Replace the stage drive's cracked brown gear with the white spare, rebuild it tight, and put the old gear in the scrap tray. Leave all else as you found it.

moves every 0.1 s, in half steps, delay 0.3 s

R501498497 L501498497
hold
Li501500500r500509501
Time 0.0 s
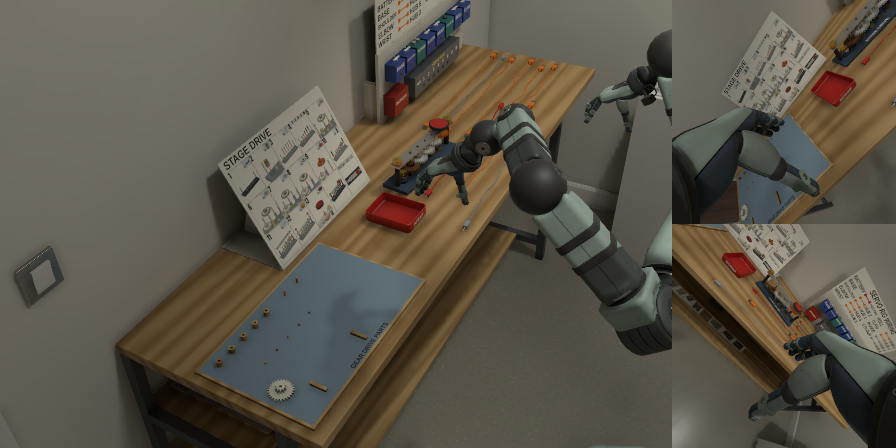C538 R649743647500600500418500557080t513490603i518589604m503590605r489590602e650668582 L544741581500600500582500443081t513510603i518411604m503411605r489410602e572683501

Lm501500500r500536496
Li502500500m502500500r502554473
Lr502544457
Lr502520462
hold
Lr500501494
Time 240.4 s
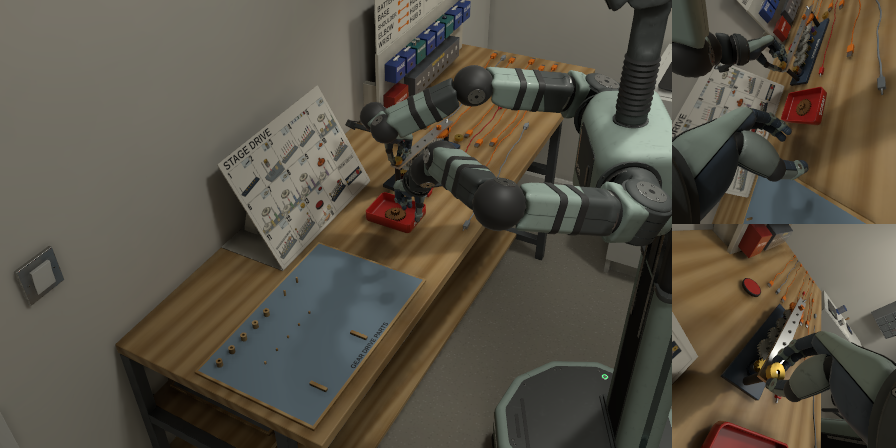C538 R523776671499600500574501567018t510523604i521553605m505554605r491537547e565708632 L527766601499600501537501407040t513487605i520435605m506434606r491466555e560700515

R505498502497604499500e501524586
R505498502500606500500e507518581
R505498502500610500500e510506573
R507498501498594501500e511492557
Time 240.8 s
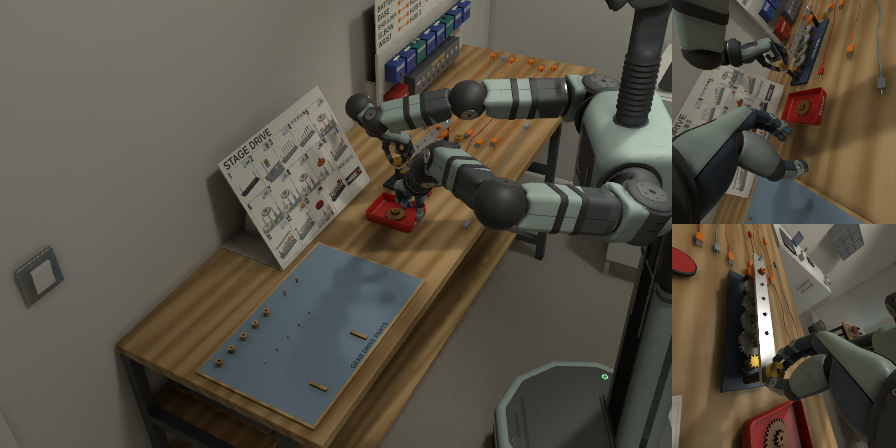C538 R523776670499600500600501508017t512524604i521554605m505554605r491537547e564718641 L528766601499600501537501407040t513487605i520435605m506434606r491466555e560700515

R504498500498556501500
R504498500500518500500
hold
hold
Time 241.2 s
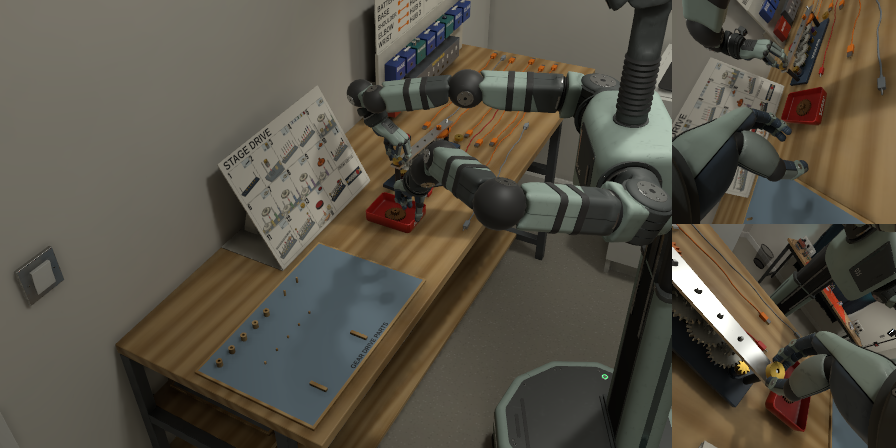C538 R523776671500600500578500437017t512524604i521554605m505554605r491537547e566718655 L527766601499600501537501407040t513487605i520435605m506434606r491466555e560700515

Rt504515495i497489496
hold
Re499514498
Rt502509497i499493498m500495498e498522496
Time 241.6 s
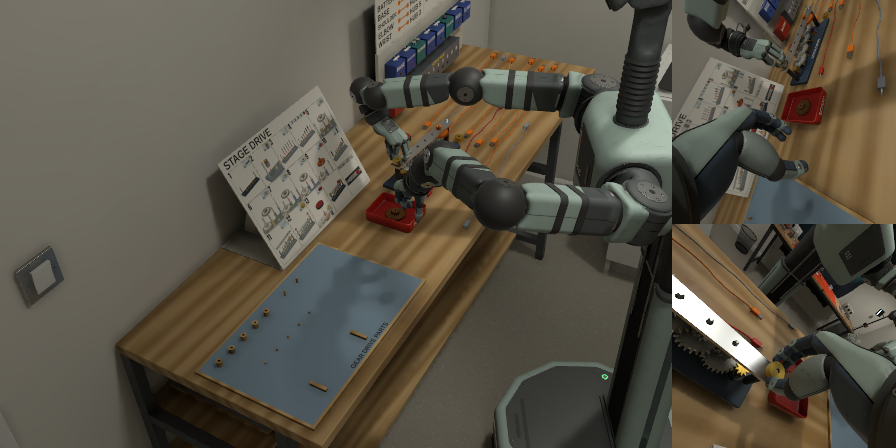C538 R523776671500600500573500431017t512524604i521554605m505554605r491537547e566718656 L527766601499600501537501407040t513487605i520435605m506434606r491466555e560700515

Rt500502500i500499500m500499500
R506498499501498502500t499500500i501500500m500501500
R506498499t500499500i500501500
R504498500500482500500m500501500
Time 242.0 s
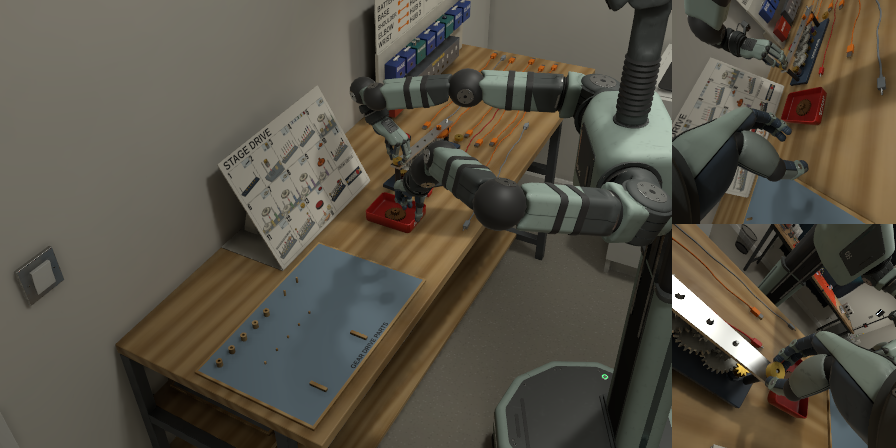C538 R523776671500600500573500431018t513524604i520555605m505554605r491537547e566719656 L528766601499600501537501407040t513487605i520435605m506434606r491466555e560700515

R504498500500440500500t500499500i500501500m500501500
R505498497500408500500t500497500i500503500m500503500
R505498497500396500500m500503499
R505498497500392500500
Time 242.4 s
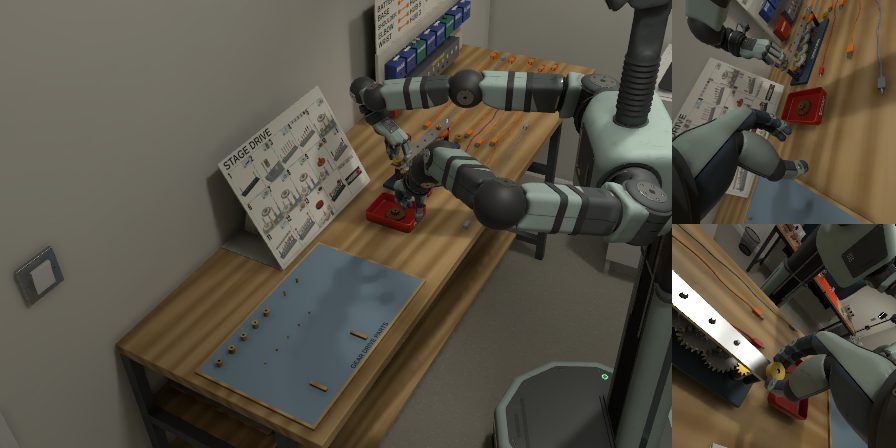C538 R523776671500600500577500436022t512522604i520557606m505557605r491537547e566719655 L527766601499600501537501407040t513487605i520435605m506434606r491466555e560700515

R505498497500392500500m500501500r500499503
R504496498501394502500t500499500r501497505
R504496498501396502500r501498505
R504496500500394500500r500499505
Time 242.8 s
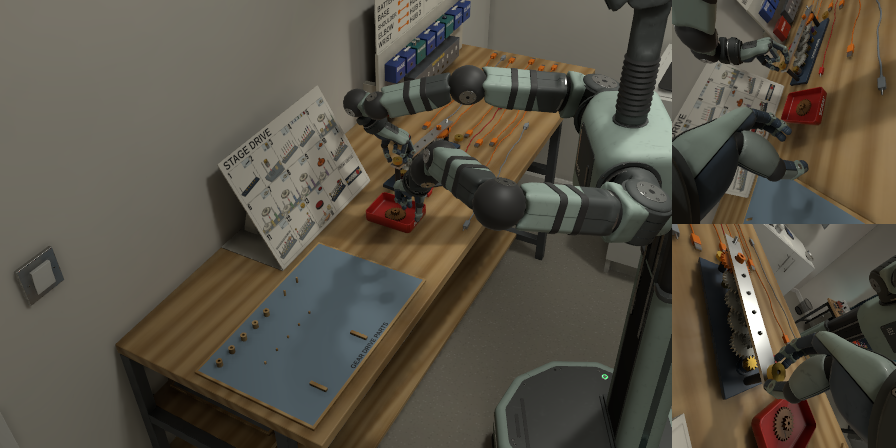C538 R523776671500600500600500504027t512520604i520560606m505560605r491537547e565710644 L527766601499600501537501407040t513487605i520435605m506434606r491466555e560700515

R504498500500394500500r500500504
R503500501501396502500e534448455
R503500501501394502500e532444489
R503498501500392500500e531440523
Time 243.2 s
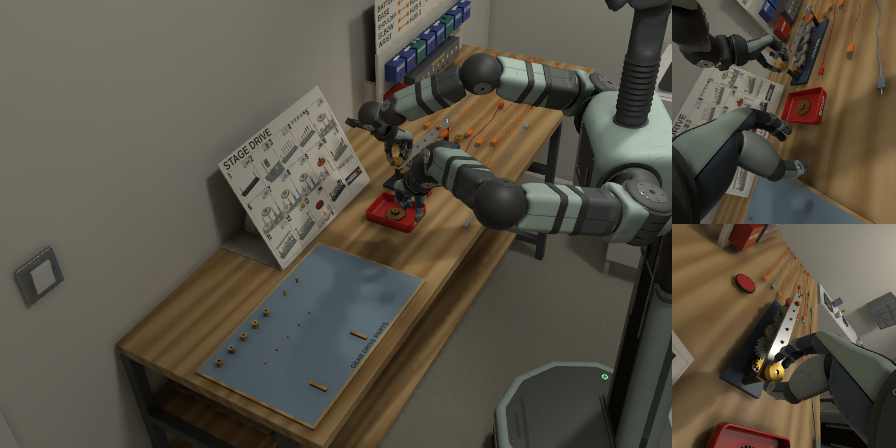C538 R523776671500600500567500574028t512519604i520560606m505560605r492534553e570695628 L528766601499600501537501407040t513487605i520435605m506434606r491466555e560700515

R501498502500394500500e527442551
R501498502501394502500
R500498500501394502500e523462553
R502498499500392500500
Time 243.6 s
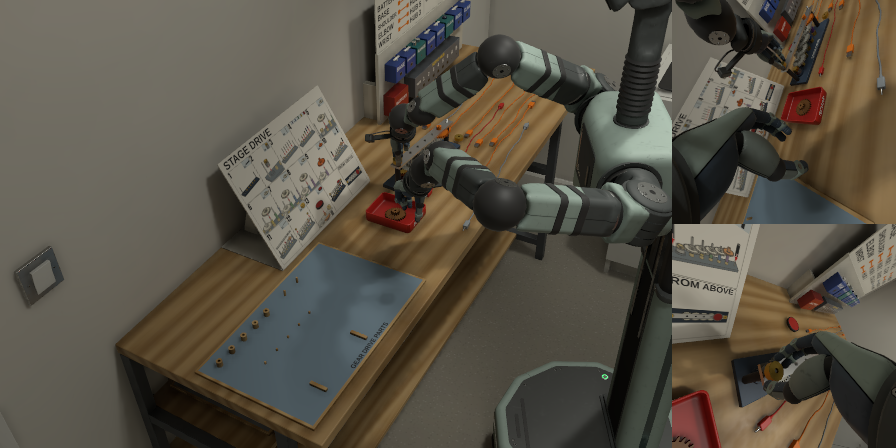C538 R523776671500600500494500600028t512519604i520560606m505560605r492534555e577682624 L528766601499600501537501407040t513487605i520435605m506434606r491466555e560700515

R500498500498394501500
R501498502498394501500
R502500504498394501500
R501498502499394503500
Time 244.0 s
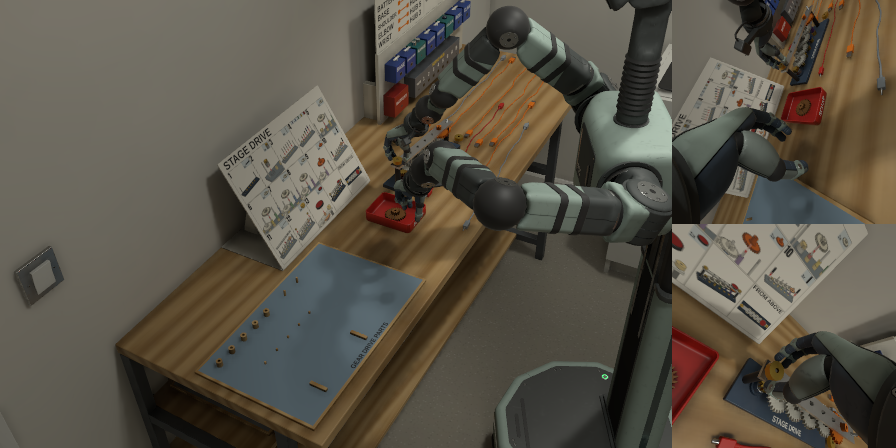C538 R523776671501600500425500566028t512519604i520560606m505560605r492534555e583672636 L528766601499600501537501407040t513487605i520435605m506434606r491466555e560700515

R501498502501392502500
R500498500500392500500
R502500499500392500500
R503500501500392500500
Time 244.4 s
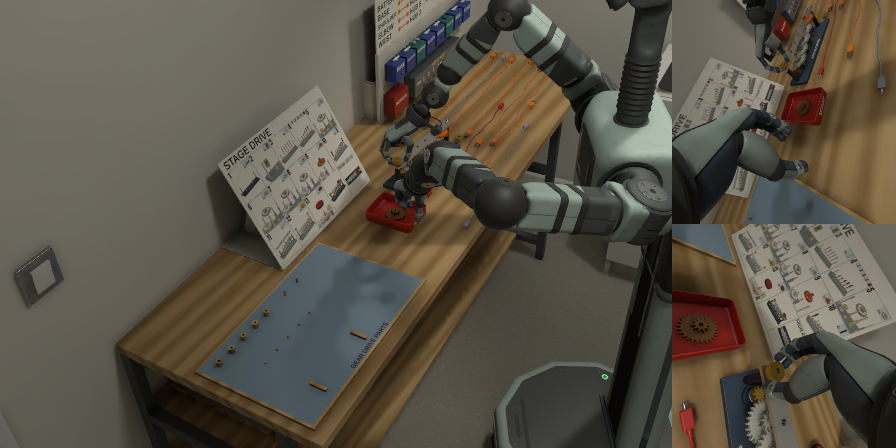C538 R523776671500600500400500493028t512519604i520560606m505560605r492534555e586672657 L528766601499600501537501407040t513487605i520435605m506434606r491466555e560700515

R502500499499392498500
R504500498499396498500
R504500498500406500500
R504500500500416500500
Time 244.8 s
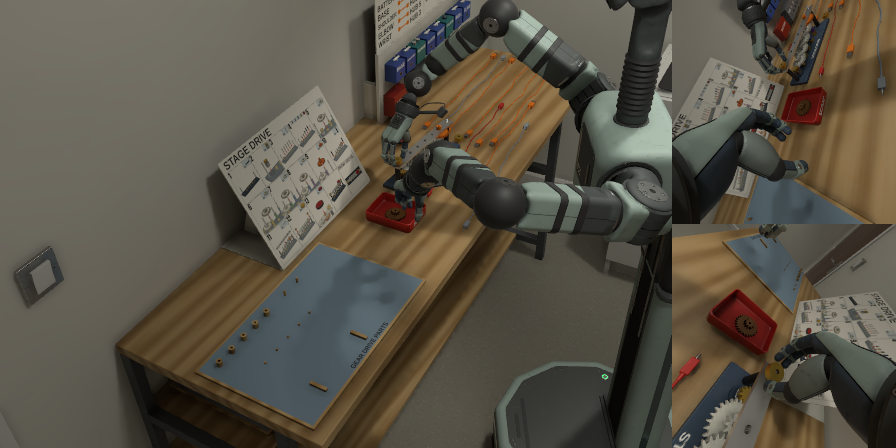C538 R523776671500600500436500423028t512519604i520560606m505560605r492534555e583684671 L528766601499600501537501407040t513487605i520435605m506434606r491466555e560700515

R505498502503416501500e487594524
R506498504503412501500e481576498
R505494497499408498500
R505496496499402498500e463548445
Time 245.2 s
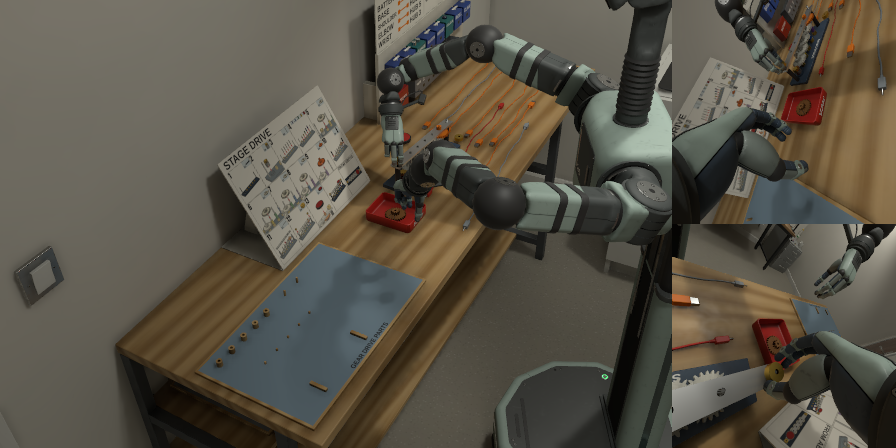C538 R523776670500600500503500400028t512519604i520560606m505560605r492534555e578705679 L527766601499600501537501407040t513487605i520435605m506434606r491466555e560700515

R506498493500394500500e463520431
R505496491502392499500e466502428
R504496494502394499500e474486435
R505496496503392501500e479474437
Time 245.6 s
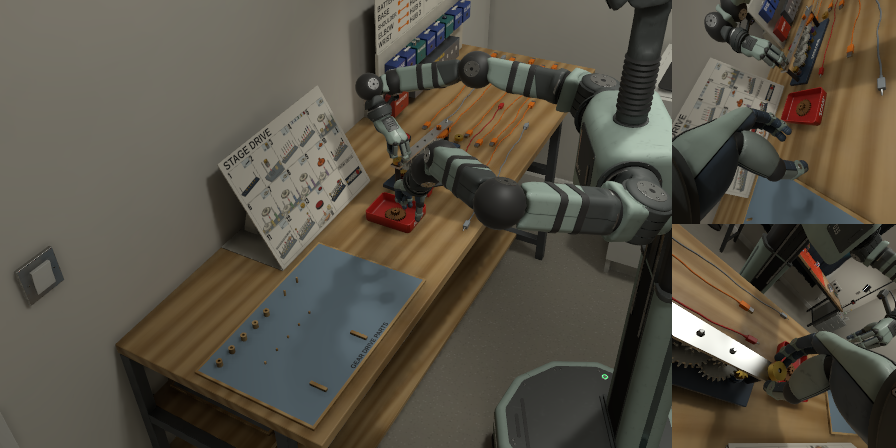C538 R523776672500600500565500424028t512519604i520560606m505560605r492534555e573719675 L528766601499600501537501407040t513487605i520435605m506434606r491466555e560700515

R505494497501412502500
R505496497500456500500
Re498502492
hold
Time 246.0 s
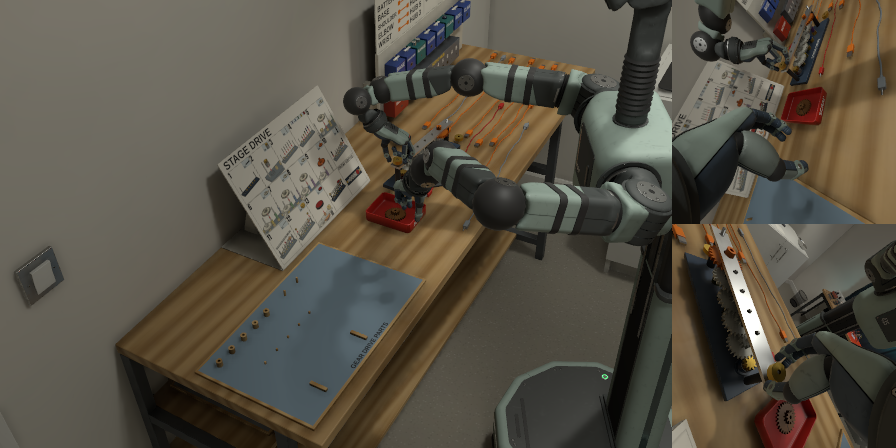C538 R523776671500600500600500495028t512519604i520560606m505560605r492534555e568715662 L527766601499600501537501407040t513487605i520435605m506434606r491466555e560700515

R504498500502500499500
hold
R505498497500500500500
hold
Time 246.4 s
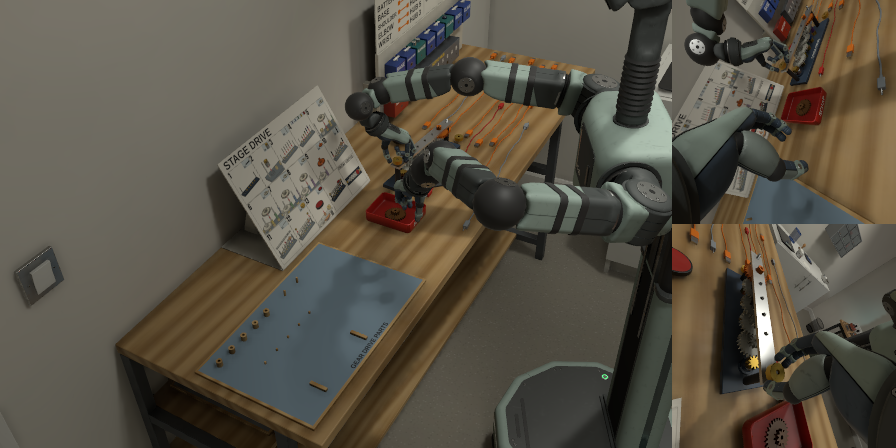C538 R523776671500600500599500514028t512519604i520560606m505560605r492534555e567713659 L528766601499600501537501407040t513487605i520435605m506434606r491466555e560700515

Rt501501500i500497500m501499500
Rt501504500i500494500m501495500
R504498498500502500500i500494500m500495500
Rt500504500i500494500m500495500
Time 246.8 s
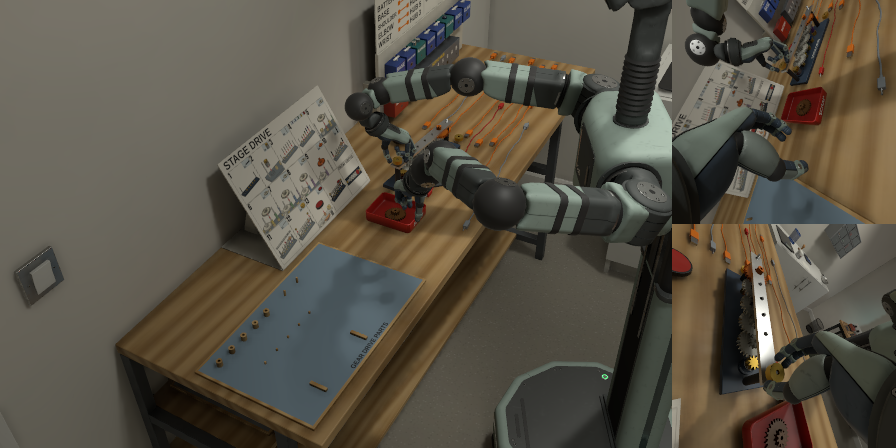C538 R523776671500600501599500515028t512519604i520560606m505560605r492534555e567713659 L528766601499600501537501407040t513487605i520435605m506434606r491466555e560700515

R504498498500502500500t500498500i500498499
Rt500505499i499496499m500497499
R504500498501502502500t501512497i498493498m500495498r500500498
R504500498501502502500t502517495i498490497m499492496
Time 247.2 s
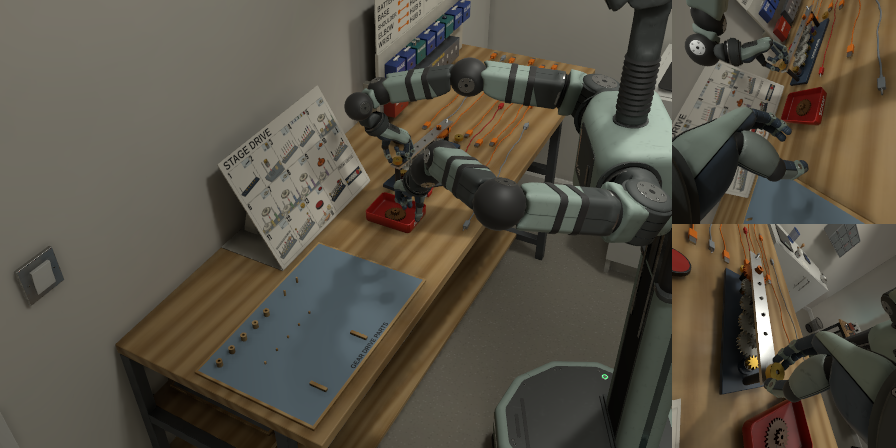C538 R523776671500600500599500514021t513521604i521555606m505556606r492534555e567713659 L528766601499600501537501407040t513487605i520435605m506434606r491466555e560700515

R504498498500508500500t502515496r500500498
R504498498500542500500t502516496i499489497m500492497r500500498
R504498498500582500500t502515496r500500498
R504498500500602500500r500500498
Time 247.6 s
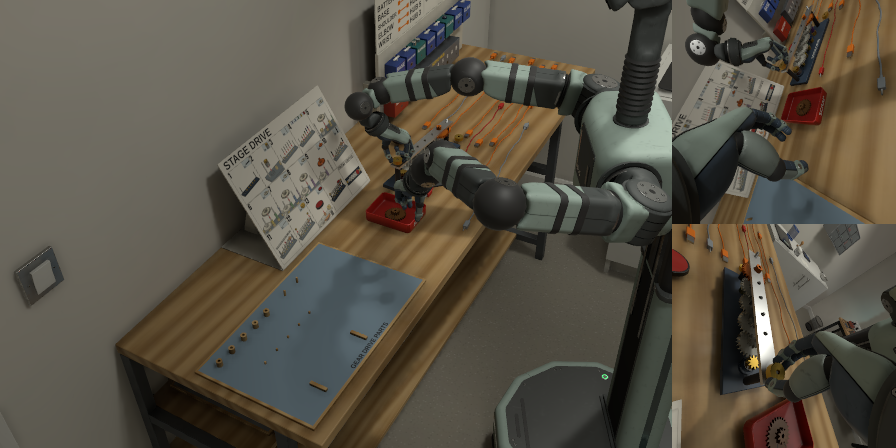C538 R523776671500600501599500512018t512523604i520554606m505555605r492534554e567713659 L528766601499600501537501407040t513487605i520435605m506434606r491466555e560700515

R504498500500606500500r500500498
R504498500501606502500
R504498498501606502500m499492497r500500498
R504498498500606500500
